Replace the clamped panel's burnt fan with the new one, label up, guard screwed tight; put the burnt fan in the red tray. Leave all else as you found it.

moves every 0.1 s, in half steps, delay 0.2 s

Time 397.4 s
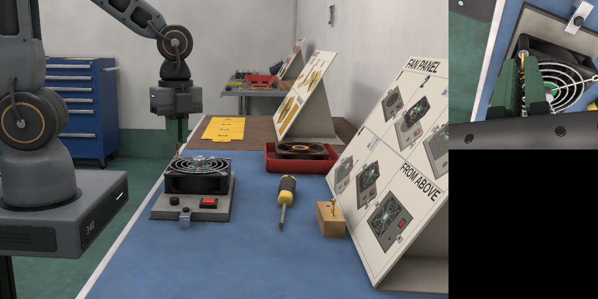C515 R476550459500600501588500547008e403458449

R499510498
R500510500
R500510500
R500510500
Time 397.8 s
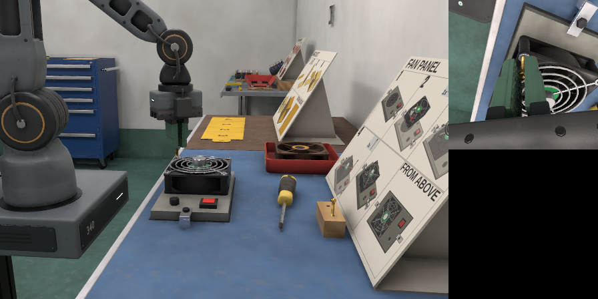C515 R476552459499600501588500547008e404458450

R500508500
R500508500
R500508500
R500506500
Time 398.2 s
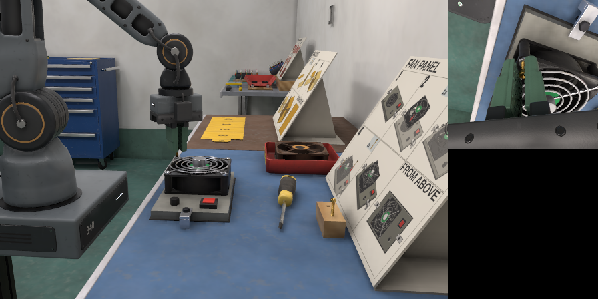C515 R476554459499600501588500547008e406458450

R500504500
R502504499
hold
R500502500
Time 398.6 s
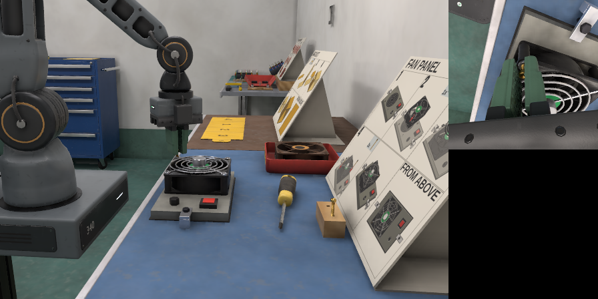C515 R476556459499600501588500547008e407458450

R500502500
R501504502
hold
R500502500
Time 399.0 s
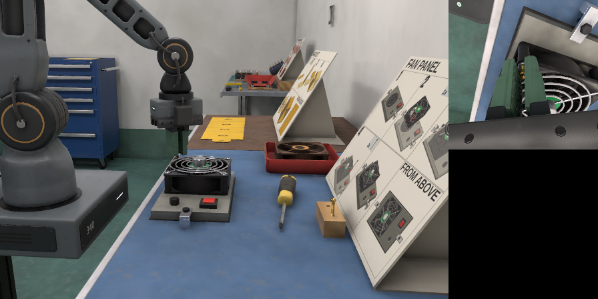C515 R476556459499600501588500547008e407458450

R499502498
hold
R499502498
R499504498
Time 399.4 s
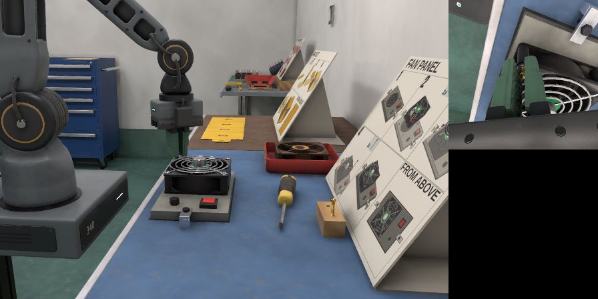C515 R476557459499600501588500547008e408458450

R500500500
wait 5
R500500500500500500514
R500500500500500500511
hold
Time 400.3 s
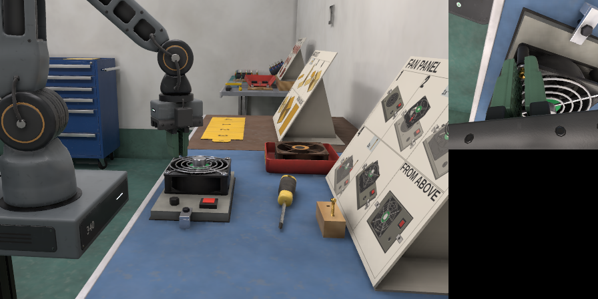C515 R476557459500600501588500547008e408458450

hold
hold
hold
hold
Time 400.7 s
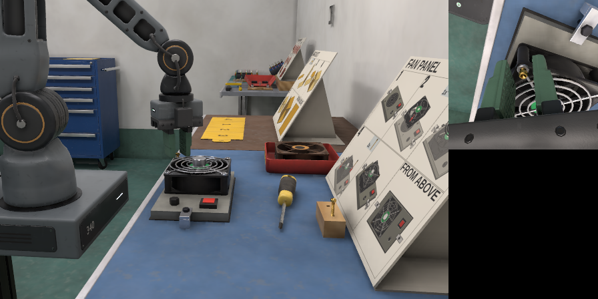C515 R476557459500600501588500547019e408458450

hold
R499482498
R503466497
R520460486500504500500
R539462472500506500500
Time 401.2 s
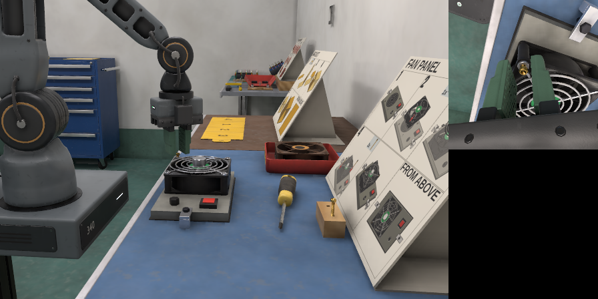C515 R476554458500600501588500547019e407458450

R550472462500508500500
R554484456500510500500
R559496452498510501500
R558502450498510501500
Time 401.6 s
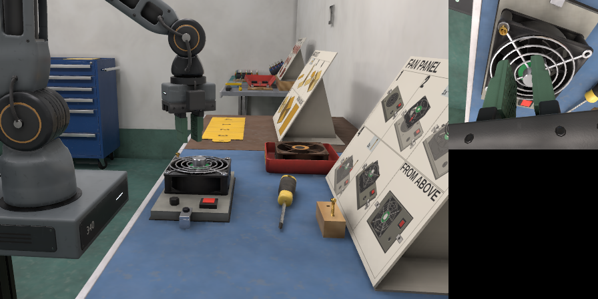C515 R484547452500600501591500542019e409458450

R558506445500510500500
R558506444499512498500
R560504445499512498500
R559500447499510498500
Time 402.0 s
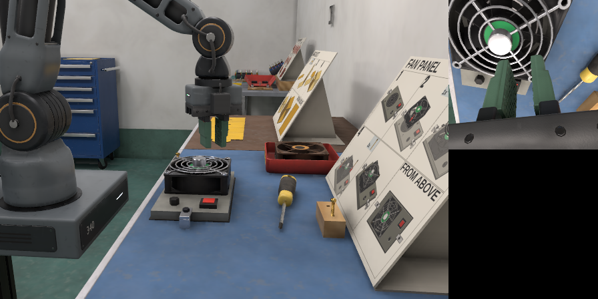C515 R497548441499600501594501535019e421459449

R559498447500510500500
R557498448500510500500
R557500448497510499500
R558502445497510499500
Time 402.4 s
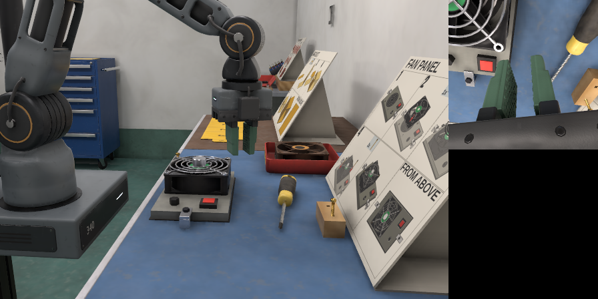C515 R510548429499600501596501528019e433463445

R558504445500512500500
R558504445500510500500
R557506448499510498500
R554508451499510498500
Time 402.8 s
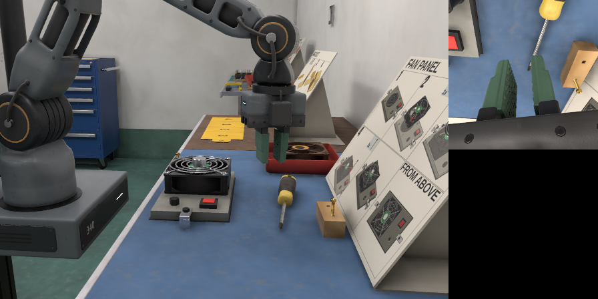C515 R522548418499600501598501520019e444468439

R556506451499510498500
R557506452500510500500
R557516459
R555528466
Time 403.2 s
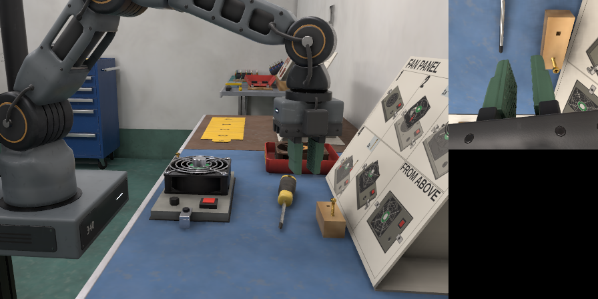C515 R534549407500600501599500513019e455477433

R537534479
R515532490
R504520499
hold
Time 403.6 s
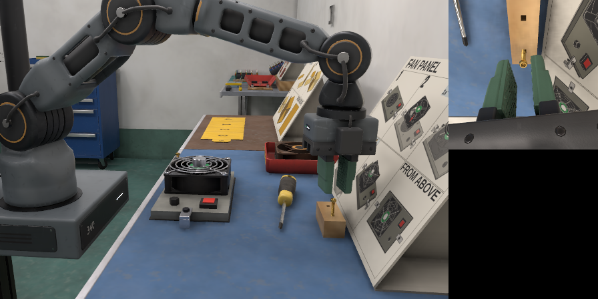C515 R544555401499600501599501511019e465489429

R500500500
hold
R500500500499500498497
hold
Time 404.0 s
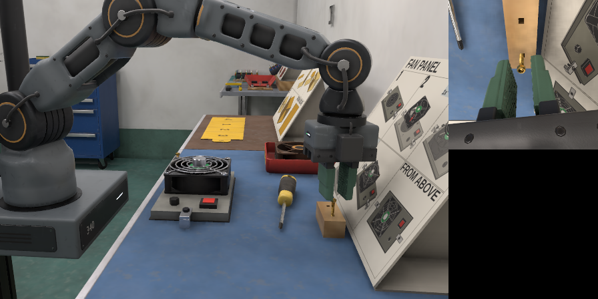C515 R544557400499600501599501511019e466490428

R498502501
R497504499
R499506498
R499506498
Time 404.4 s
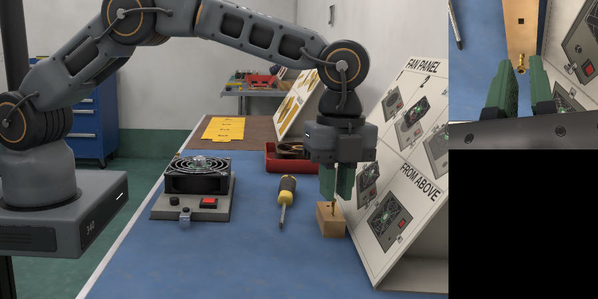C515 R544557400500600500599500511016e466490428

R497506499
R498504501
R500502500
R500502500
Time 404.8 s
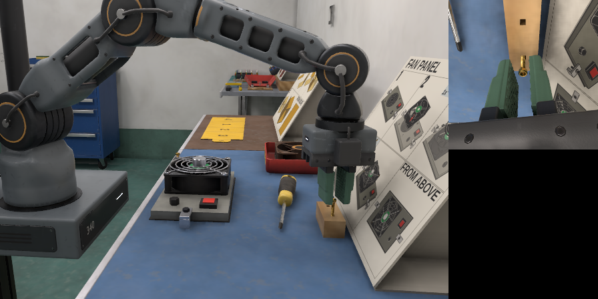C515 R543559400500600501599500511016e466490428

hold
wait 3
R500502500500500500484
hold
hold
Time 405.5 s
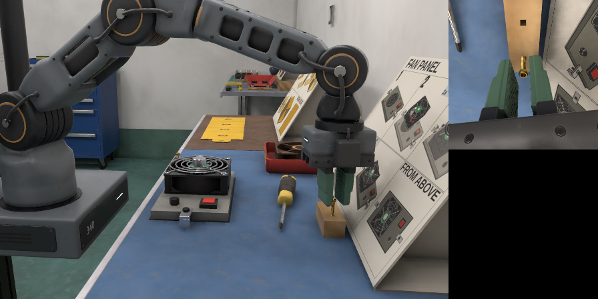C515 R543559400500600500599500511016e466490428

hold
hold
hold
hold
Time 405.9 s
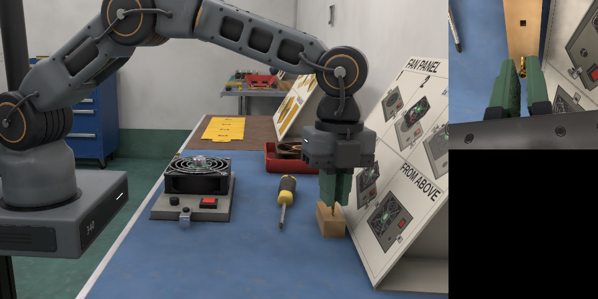C515 R543559400500600500599500511009e466490428

hold
R500498500
R500494500
R500490500
R499490498
R499488498
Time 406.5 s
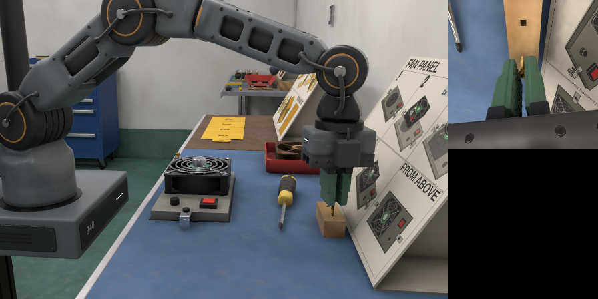C515 R543559400500600500599500511008e466490428

R500488500
R500488500
R500488500
R500488500
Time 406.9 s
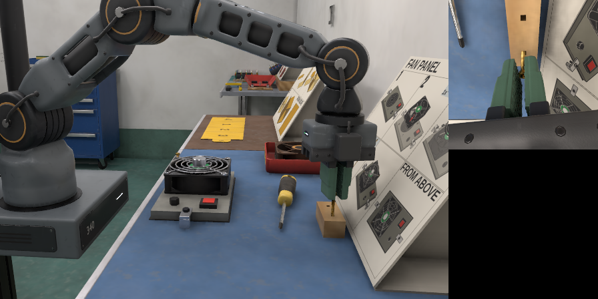C515 R543556400500600500599500511008e465489428

R500488500
R500490500
R498492501
R500492500
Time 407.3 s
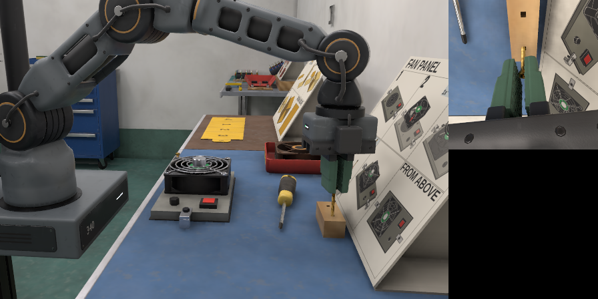C515 R543554400500600500599500511008e465488428

R500496500
hold
hold
R498498501
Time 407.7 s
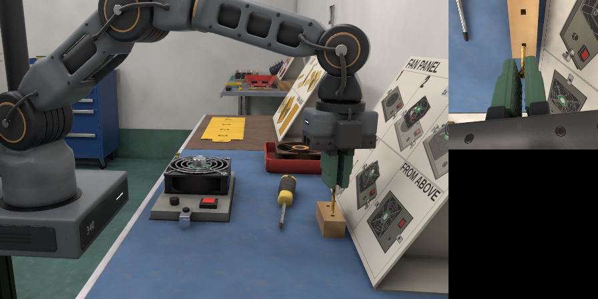C515 R543552400500600500599500511008e465488429

R493488505
R486476509
R473472519
R459474528500498500500
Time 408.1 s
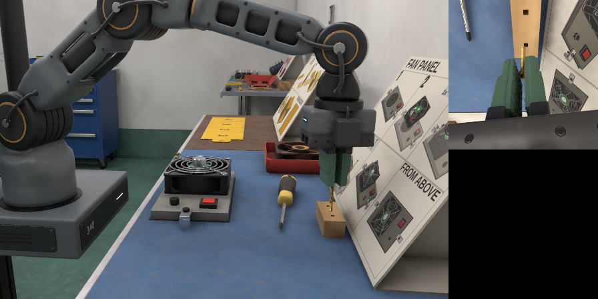C515 R542551401500600500599500511008e464487429

R451478534500496500500
R449482535500494500500
R448488537501492502500
R444488539501492502500
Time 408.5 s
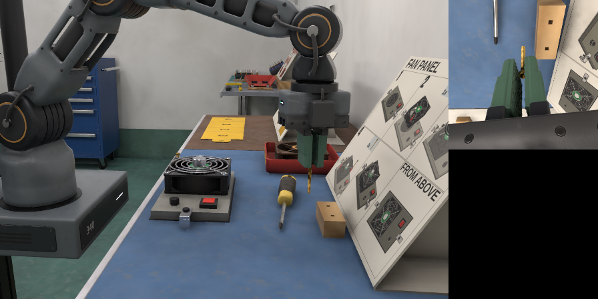C515 R534546407501600500599499513008e456478433

R444488539500494500500
R447488540500494500500
R447490542501494502500
R446492542501494502500
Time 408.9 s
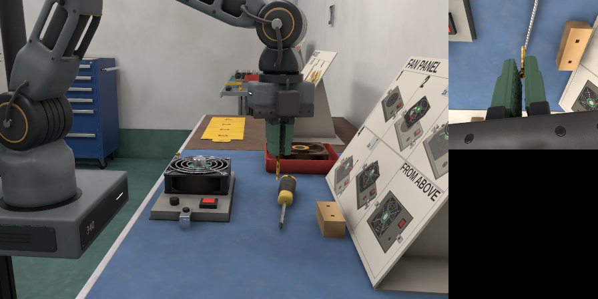C515 R522543415501600500598499518008e445469438

R445492540501494502500
R446492538500494500500
R448502537500496500500
R452512538
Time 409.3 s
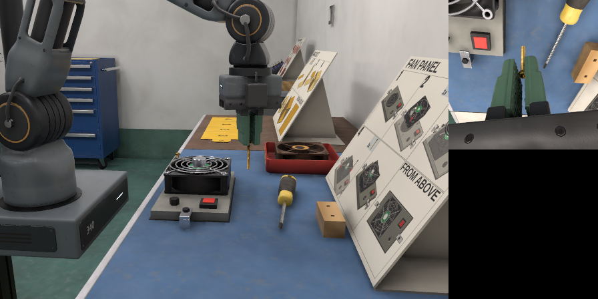C515 R510541424500600500597500522008e434463443

R467520526
R481520512
R491512504
hold
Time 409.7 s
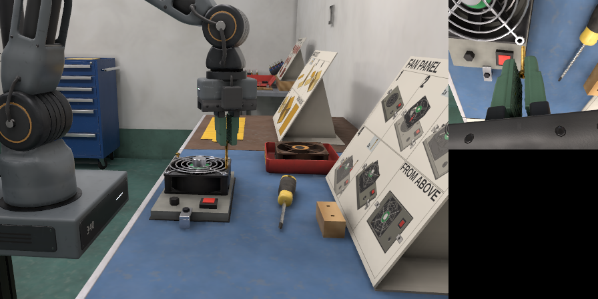C515 R501544430500600500597500524008e425460446

R500500500
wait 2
R501502502
hold
R501504502
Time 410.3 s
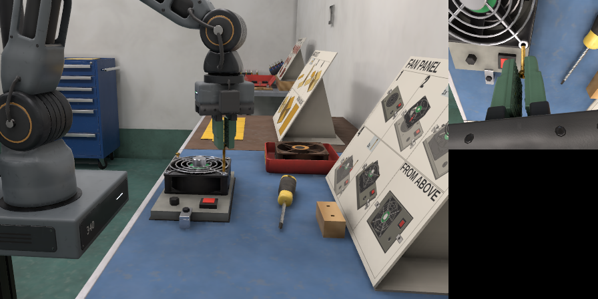C515 R501545431500600500597500524008e425460446

R500504500
R502504499
hold
R500502500
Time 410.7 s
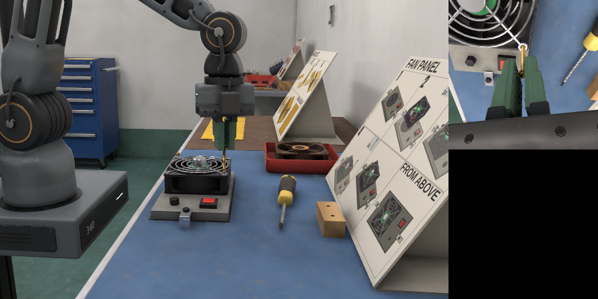C515 R501546431500600500597500524008e425460446

R501502502
R501504502
hold
R500504500
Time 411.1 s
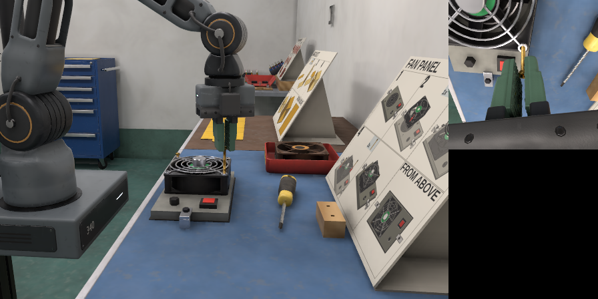C515 R501547431500600500597500524008e426460446

hold
R500504500
R500504500
R500504500
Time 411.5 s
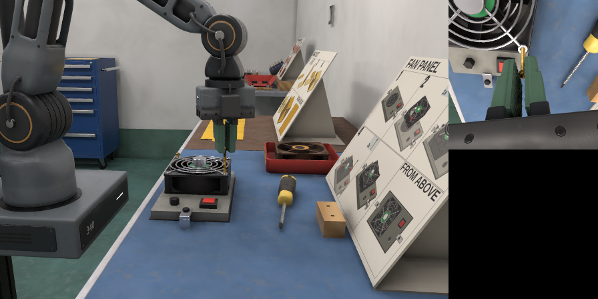C515 R501547431500600500597500524008e426460446

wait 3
R500500500
R500502500
R500506500
R500508500
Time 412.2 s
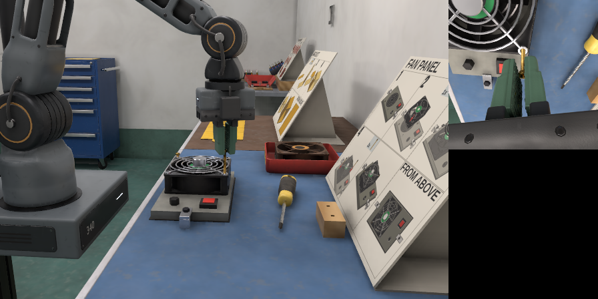C515 R501548431500600500597500524008e426460446

R500510500
R500510500
R500508500
R497508499
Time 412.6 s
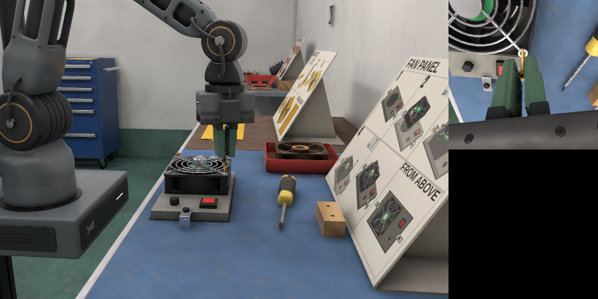C515 R501550431500600500597500524008e427461446

R497510499
R499510498
R502508499
R502508499
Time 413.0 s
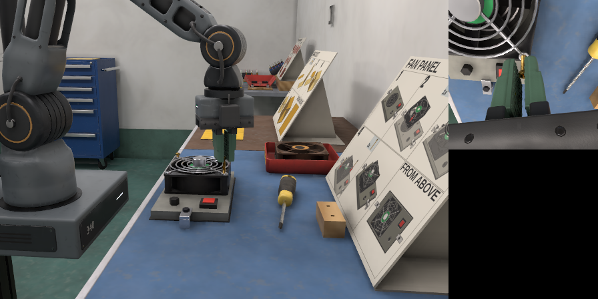C515 R501552431500600500597500524008e428461446

R500510500
R500510500
R500510500
R500508500
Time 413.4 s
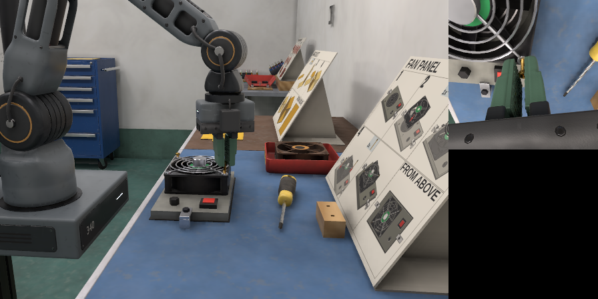C515 R501554431500600500597500524008e429461445

R500508500
R500506500
R500504500
R500504500
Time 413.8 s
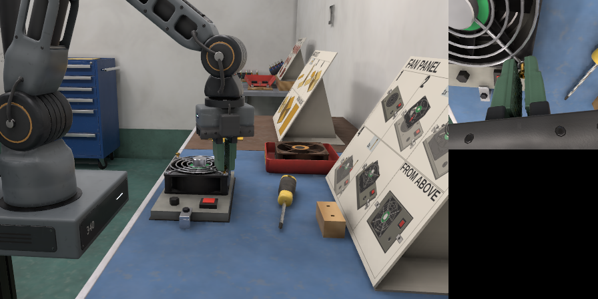C515 R501556431500600500597500524008e430462445

hold
hold
R500500500
R500502500
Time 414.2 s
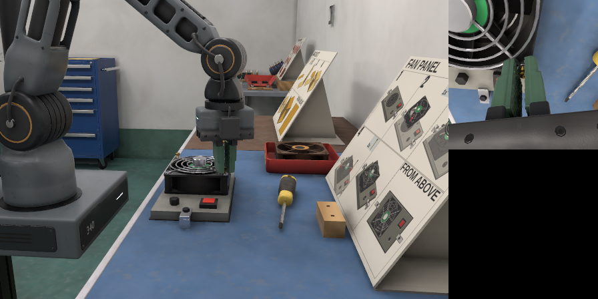C515 R501556431500600500597500524008e430462445

R500504500
hold
R500502500
R500504500
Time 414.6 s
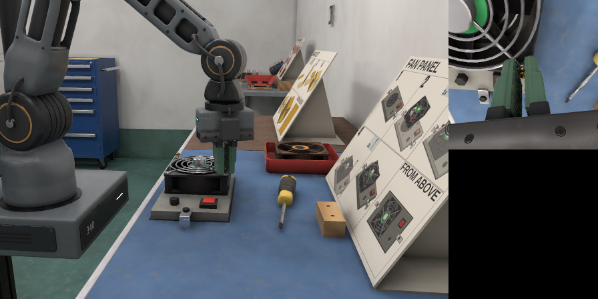C515 R501557431500600500597500524008e431462445

hold
R500506500
hold
R500500500
hold
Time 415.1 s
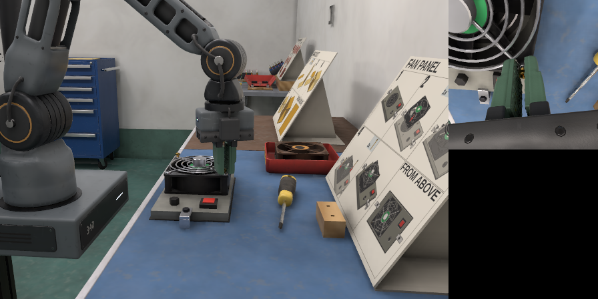C515 R501557431500600500597500524008e431462445

hold
hold
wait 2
R500500500500498500514
R502500499500498500511
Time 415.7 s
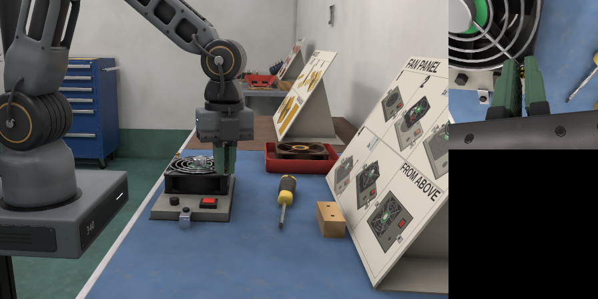C515 R501557431500600500597500524008e431462445

hold
hold
hold
R500500500
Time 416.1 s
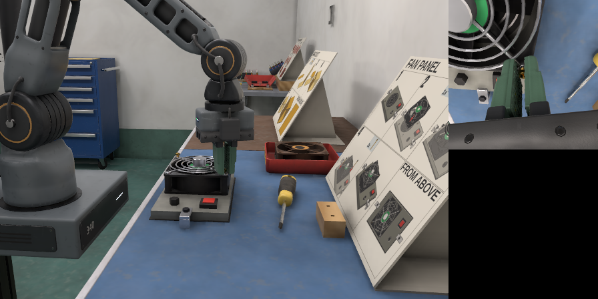C515 R501557431500600500597500525009e431462445

hold
hold
R500488500
R504476500500502500537
R517474504500508500500
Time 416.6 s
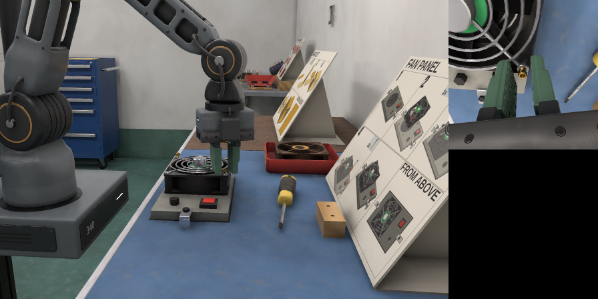C515 R501557431500600500597500524019e431462445

R530480510502512499500
R541488518503518501500
R549496522501520502500
R552504523500522500500
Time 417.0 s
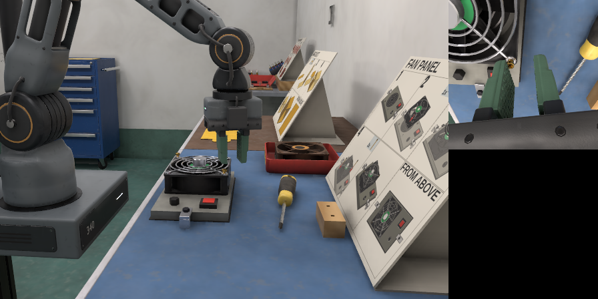C515 R506552432500600501598499518028e431462445

R549510522500522500500
R549510522500524500500
R551510521500524500500
R553510520501522497500
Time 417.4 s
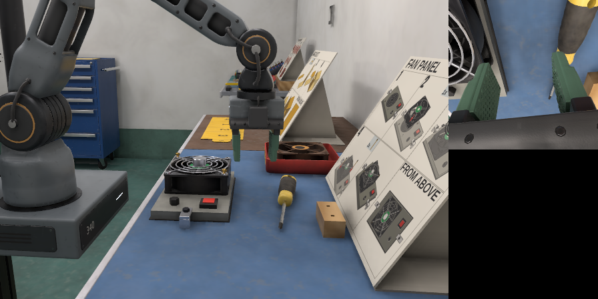C515 R516553437499600501600501502056e440465446

R552512519501522497500
R547520516500518500500
R539528517500512500500
R528538513
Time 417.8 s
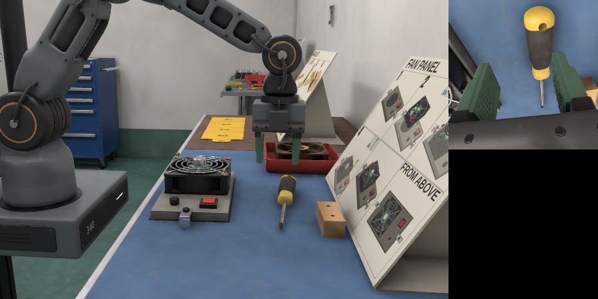C515 R528555441500600501599500484056e449470446

R516542509
R506540504
R501530502
R498516501500502500500
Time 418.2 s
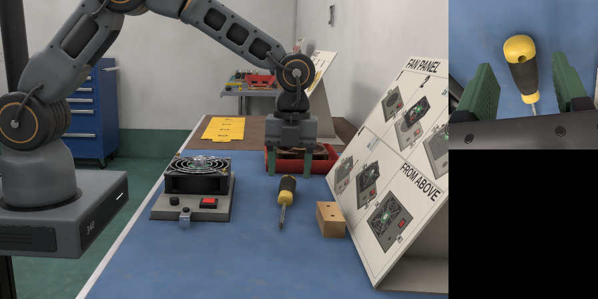C515 R533563444500600501598500481056e456476447

hold
R499500498
hold
hold
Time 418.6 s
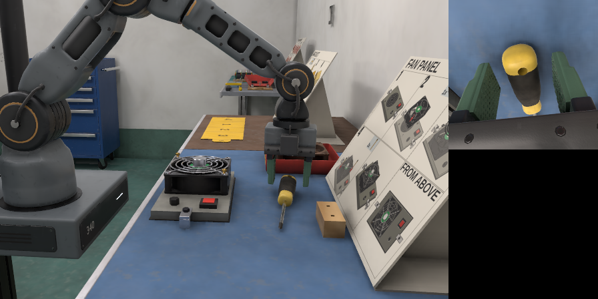C515 R533567444500600501598500480056e458477447

hold
R499504503500500500494
R499508503
R499512503
R499514503
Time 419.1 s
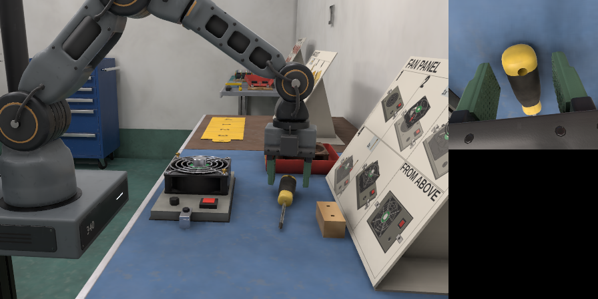C515 R533567444500600501598500480056e458477447

R499514503
R500512500
hold
hold
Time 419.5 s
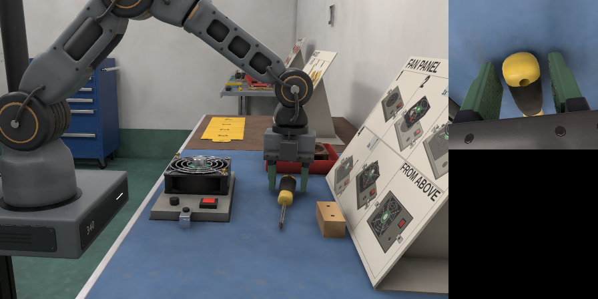C515 R533570444500600501598500480050e459478447

hold
R500500500
hold
R500502500
R500504500
R500504500
R500504500
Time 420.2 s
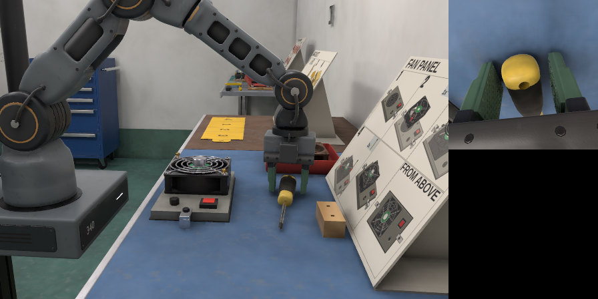C515 R533571444500600501598500480050e459478447

hold
R501502502
hold
hold
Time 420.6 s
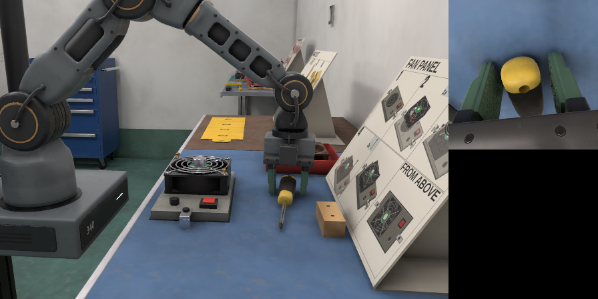C515 R533572444500600501598500480050e460479447

hold
R499500498500500500497
hold
R500500500
hold
R500500500500500500497
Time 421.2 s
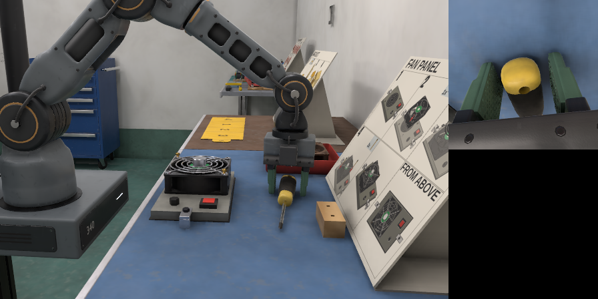C515 R533572444500600501598500480050e460479447

hold
R500500500500500500497
hold
R500500500500500500497
